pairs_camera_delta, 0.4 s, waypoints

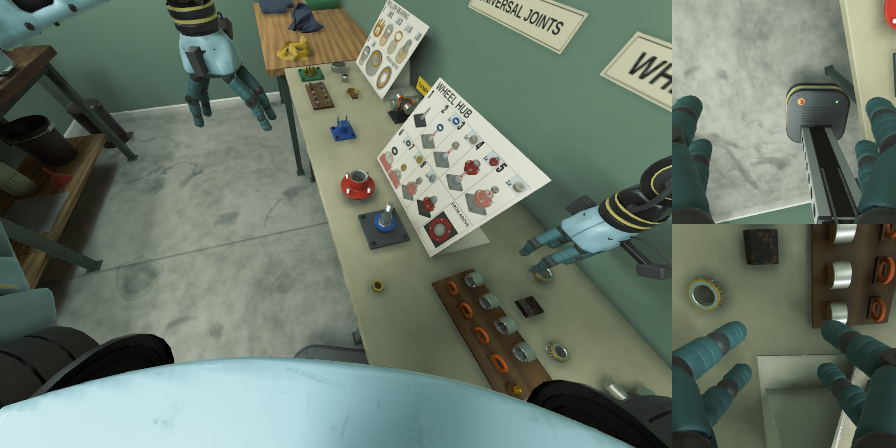R 425 63 449, -1 54 84, -97 20 -15, 52, tips 18 -34 131, 19 34 131, -19 34 131, -19 -34 131. L -196 -209 435, 0 55 83, 100 8 -5, 112, tips 19 66 131, 19 -66 131, -19 -66 131, -19 66 131. Base. Head 6 57. Camera 572, 0 -55 -84

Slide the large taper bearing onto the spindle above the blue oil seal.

R: position x=+113 y=+14 z=+59 rotation rx=-0.2 ry=+0.7 rz=-0.4 grip=-1 thumb thumb_x=+0 thumb_y=-1 thumb_z=+0 index index_x=+0 index_y=+0 index_z=+0 middle middle_x=+0 middle_y=+0 middle_z=+0 ring ring_x=+0 ring_y=+0 ring_z=+0 | L: position x=+0 y=+0 z=+0 rotation rx=+0.1 ry=+0.0 rz=+0.0
